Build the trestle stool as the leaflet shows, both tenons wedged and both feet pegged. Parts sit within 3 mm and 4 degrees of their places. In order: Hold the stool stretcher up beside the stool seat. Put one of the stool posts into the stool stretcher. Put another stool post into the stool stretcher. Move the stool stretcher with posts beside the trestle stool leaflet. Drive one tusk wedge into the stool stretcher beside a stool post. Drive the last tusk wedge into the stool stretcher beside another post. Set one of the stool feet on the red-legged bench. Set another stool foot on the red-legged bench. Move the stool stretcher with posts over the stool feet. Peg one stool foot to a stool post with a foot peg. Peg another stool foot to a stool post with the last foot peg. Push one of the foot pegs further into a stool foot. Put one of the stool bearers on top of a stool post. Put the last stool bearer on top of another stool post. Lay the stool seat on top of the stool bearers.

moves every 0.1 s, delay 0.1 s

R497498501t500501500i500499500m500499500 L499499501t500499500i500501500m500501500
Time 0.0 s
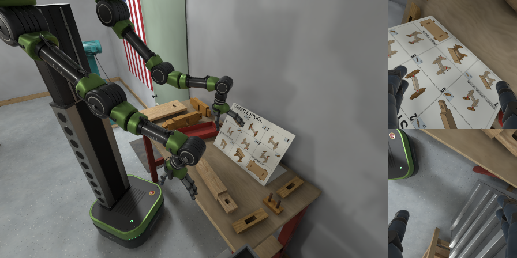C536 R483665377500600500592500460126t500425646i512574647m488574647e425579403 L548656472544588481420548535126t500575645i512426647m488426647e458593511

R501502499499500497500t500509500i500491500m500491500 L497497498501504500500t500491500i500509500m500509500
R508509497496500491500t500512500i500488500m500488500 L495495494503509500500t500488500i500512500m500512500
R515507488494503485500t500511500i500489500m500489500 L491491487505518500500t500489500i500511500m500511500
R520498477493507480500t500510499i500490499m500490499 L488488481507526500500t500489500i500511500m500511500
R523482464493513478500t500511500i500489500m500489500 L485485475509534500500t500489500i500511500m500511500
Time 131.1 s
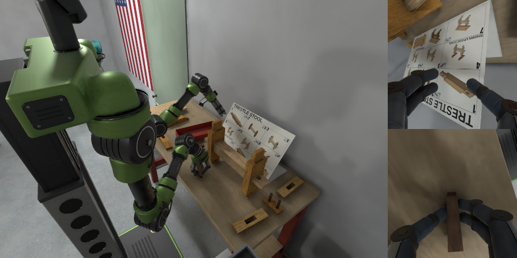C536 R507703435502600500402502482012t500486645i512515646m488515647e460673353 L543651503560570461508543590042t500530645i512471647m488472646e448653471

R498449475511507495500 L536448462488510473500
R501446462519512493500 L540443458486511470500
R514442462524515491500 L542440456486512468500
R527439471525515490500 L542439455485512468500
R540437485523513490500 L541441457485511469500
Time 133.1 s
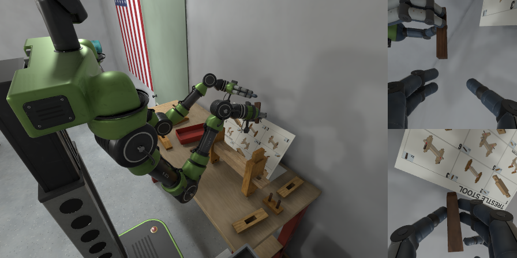C536 R575624446557555562418533547012t500486645i512515646m488515647e487663377 L572610472571500429563546563042t500530645i512471647m488471646e455648468

R518489515508503495500
hold
R502497503
R500499501501500499500
R499500500
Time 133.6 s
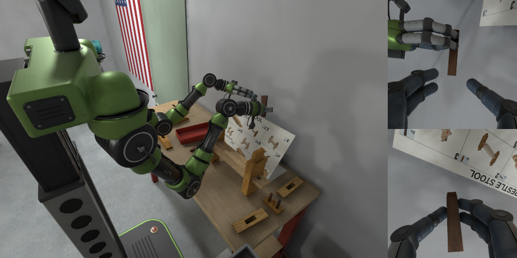C536 R582621451562546564421533552012t500486645i512515646m488515647e490661380 L571610472571500429563546563042t500530645i512471647m488471646e455648468

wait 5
R498499499
hold
hold
hold
L506499493500500499500t500496500i500504500m500503500
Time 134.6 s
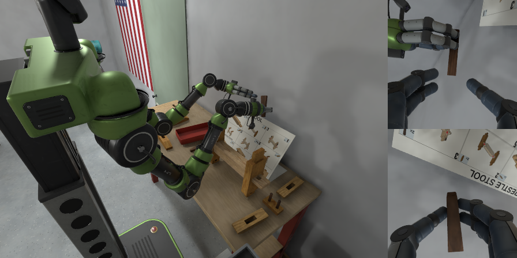C536 R582621451562545564421533552012t500486645i512515646m488515647e490661380 L572610472571500429563546563042t500530645i512471647m488471646e455648468

L512500487t500495500i500505500m500504500
L517500482
L518500481500500499500t500493498i500505499m500505499
L517499482t500499500i500501500m500501500
L515499483
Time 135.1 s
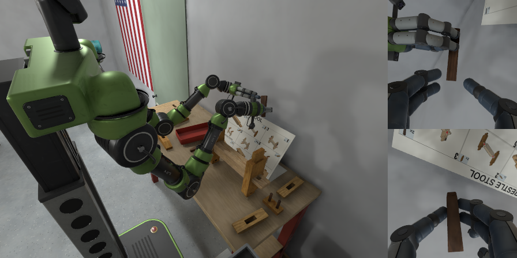C536 R582621451562545564421533552012t500486645i512515646m488515647e490661380 L577610467571499429564545563030t500523645i512477646m488476646e458647466

L514499485
L512499487
L508499491
hold
hold
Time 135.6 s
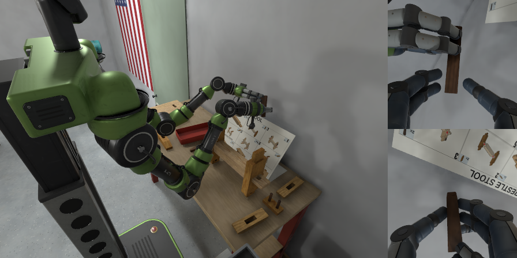C536 R582621451562545564421533552012t500486645i512515646m488515647e490661380 L582610462571499429564545563031t500524645i512477646m488476646e460645464

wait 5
L498499500
hold
hold
Lt500496500i500505500m500504500
hold
Lt500496500
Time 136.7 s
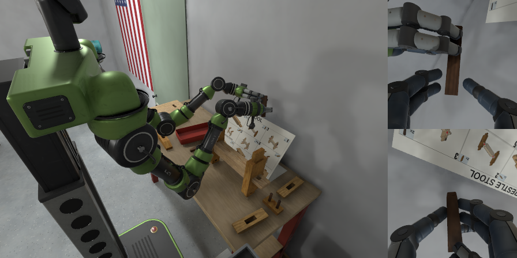C536 R582621451562545564421533552012t500486645i512515646m488515647e490661380 L582610462571499429564545563028t500523645i512478647m488477646e460645464

Lt500496500i500505500m500504500
Lt500496500i500505500m500504500
Lt500496500
Lt500496500i500505500m500504500
Lt500495500i500500499m500504500
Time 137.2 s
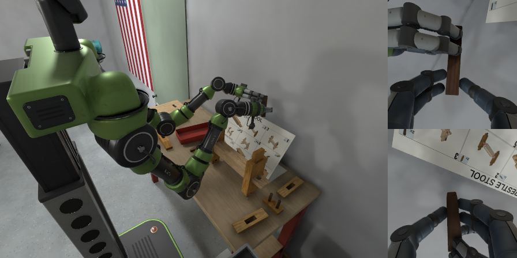C536 R582621451562545564421533552012t500486645i512515646m488515647e490661380 L582610462571499429564545563017t500517645i512484647m488483646e460645464

Lt500501500i500500499
Lt500499499i500502499m500499500
Lt500489495i500511497m500507497
Lt500478490i500518494m500515494
Rt500514495i500488496m500486495 Lt500472485i500523490m500521491
Lt500474486
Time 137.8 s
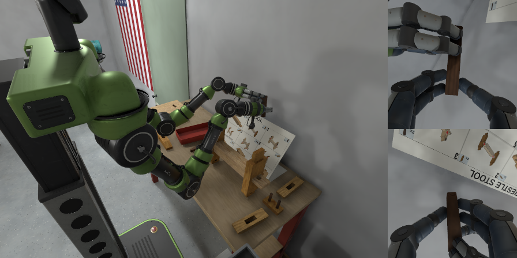C536 R582621451562545564421533552012t500486645i512515646m488515647e490661380 L582610462571499429564545563013t500514644i512485646m488485646e460645464

hold
Li500523490
Lt500476487
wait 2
Rt500507497i500494498m500493498
Rt500500499i500499500m500499500
Rt500498500i500501500m500501500
Rt500498500i500503500m500503500
Rt500497500i500504500m500504500
